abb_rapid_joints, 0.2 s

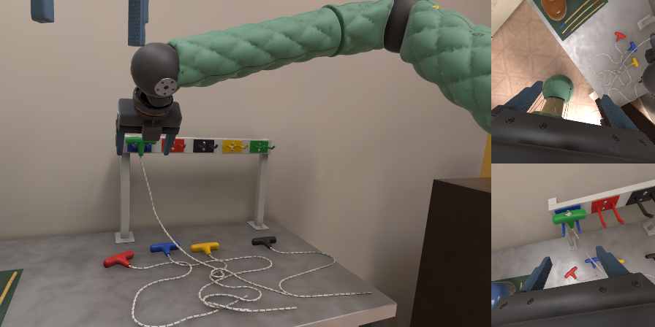R joints -41 132 42 113 70 -75 100, 809 -383 1072, 54 -43 -72, -62 -78 0, 84. L joints 123 18 -90 96 -57 97 -99, 631 -113 1250, 0 0 -100, 0 -100 0, 110. Torso joints 545. Camera 305 162 1172, 43 -89 -16, -89 -44 7
T_ROB_R: MoveAbsJ [-40.8,132.4,41.8,113.4,70.4,-74.8,100.3], vmax, fine, tool0;
T_ROB_R: g_MoveTo 83.9;
T_ROB_L: MoveAbsJ [123.5,17.6,-89.5,96.3,-57.4,96.5,-99.3], vmax, fine, tool0;
T_ROB_L: g_MoveTo 110.0;
Set_torso [545.4];

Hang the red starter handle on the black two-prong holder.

T_ROB_R: MoveAbsJ [-44.2,131.9,43.3,112.7,75.2,-71.4,93.2], vmax, fine, tool0;
T_ROB_R: g_MoveTo 85.4;
T_ROB_L: MoveAbsJ [123.4,17.5,-89.6,96.2,-57.4,96.5,-99.3], vmax, fine, tool0;
